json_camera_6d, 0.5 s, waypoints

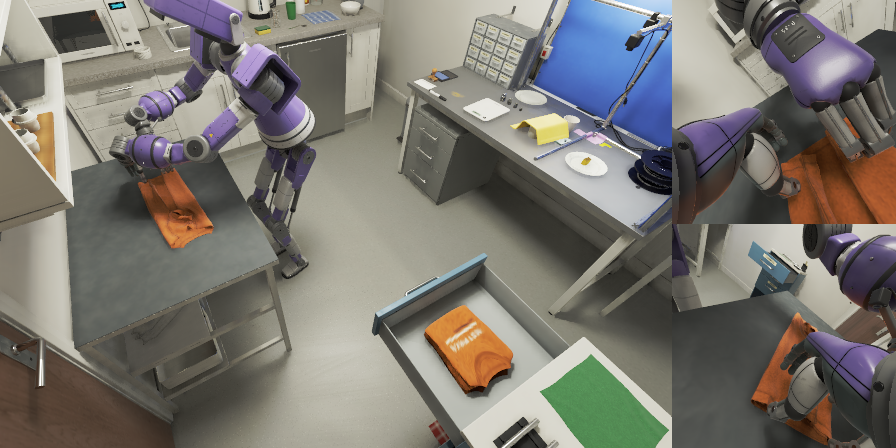R -723 -250 1450, 5 72 70, 62 52 -58, 54, tips 15 13 124, 21 81 125, 4 81 125, -13 82 122. L -807 -199 1406, 2 69 72, 63 55 -55, 54, tips 15 -13 124, 21 -81 125, 4 -81 125, -12 -82 122. Base. Camera 973, 0 -66 -75
{"right": {"position": [-0.723, -0.250, 1.450], "rotation": [0.780, -0.465, 0.419, 0.623, 0.521, -0.583], "gripper": 0.054, "thumb": [0.015, 0.013, 0.124], "index": [0.021, 0.081, 0.125], "middle": [0.004, 0.081, 0.125], "ring": [-0.013, 0.082, 0.122]}, "left": {"position": [-0.807, -0.199, 1.406], "rotation": [0.780, -0.464, 0.420, 0.625, 0.554, -0.550], "gripper": 0.054, "thumb": [0.015, -0.013, 0.124], "index": [0.021, -0.081, 0.125], "middle": [0.004, -0.081, 0.125], "ring": [-0.012, -0.082, 0.122]}, "base": [0.000, 0.000, 0.000]}

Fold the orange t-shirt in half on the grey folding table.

{"right": {"position": [-0.723, -0.225, 1.477], "rotation": [0.780, -0.463, 0.421, 0.624, 0.526, -0.578], "gripper": 0.054, "thumb": [0.015, 0.012, 0.124], "index": [0.021, 0.081, 0.125], "middle": [0.004, 0.082, 0.125], "ring": [-0.013, 0.082, 0.122]}, "left": {"position": [-0.807, -0.175, 1.432], "rotation": [0.780, -0.467, 0.416, 0.625, 0.549, -0.555], "gripper": 0.054, "thumb": [0.015, -0.012, 0.124], "index": [0.021, -0.082, 0.125], "middle": [0.004, -0.082, 0.125], "ring": [-0.012, -0.082, 0.122]}, "base": [0.000, 0.000, 0.000]}
